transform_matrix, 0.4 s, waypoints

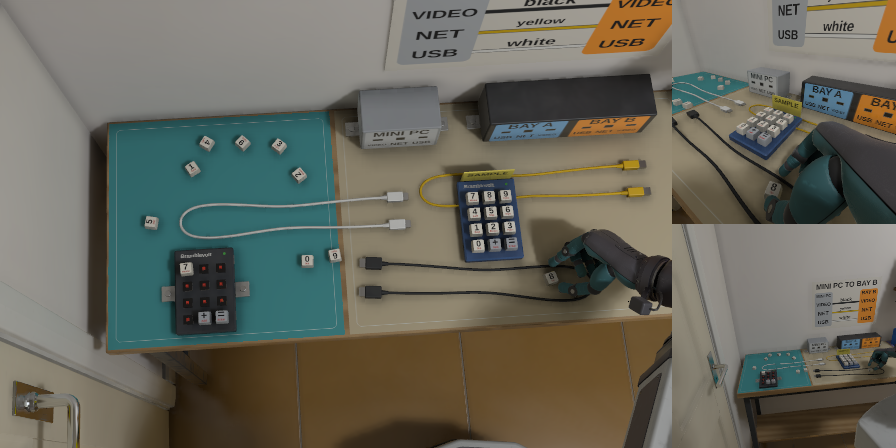R 486 -214 28, 2 59 -81, 100 -2 0, 10, tips 15 27 122, 15 68 123, 6 36 87, -9 31 78, -18 32 70. Base. Camera 322 224 1340, 26 -10 -96, -34 -94 1
matrix: 0.018 1.000 0.016 0.486 0.806 -0.024 0.591 -0.214 0.591 0.002 -0.806 0.028; gripper: 0.010; thumb: 0.015 0.027 0.122; index: 0.015 0.068 0.123; middle: 0.006 0.036 0.087; ring: -0.009 0.031 0.078; little: -0.018 0.032 0.070
base: 0.000 0.000 0.000

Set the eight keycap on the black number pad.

matrix: 0.014 1.000 0.013 0.486 0.806 -0.019 0.591 -0.207 0.591 0.002 -0.807 0.015; gripper: 0.007; thumb: 0.015 0.029 0.122; index: 0.015 0.066 0.123; ring: -0.009 0.032 0.077
